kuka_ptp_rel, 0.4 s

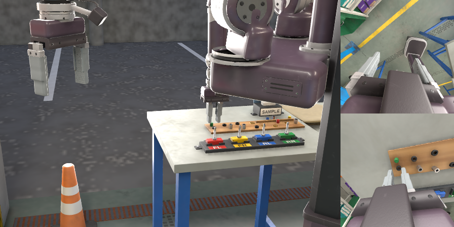R joints 25 65 23 96 -2 -4 22, 356 -325 48, 1 0 -100, -71 -70 0, 24. L joints 43 16 18 107 0 39 -43, 323 432 357, 0 0 -100, 0 -100 0, 94. Torso joints 941. Base. Camera -262 970 562, 50 -80 -33, -85 -53 1

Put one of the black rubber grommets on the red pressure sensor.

R: PTP_REL {A1 0.64, A2 4.20, A3 0.19, A4 -3.74, A5 0.33, A6 -0.63, A7 -1.48}
L: PTP_REL {A1 0.06, A2 0.00, A3 0.02, A4 0.02, A5 0.03, A6 -0.04, A7 -0.08}
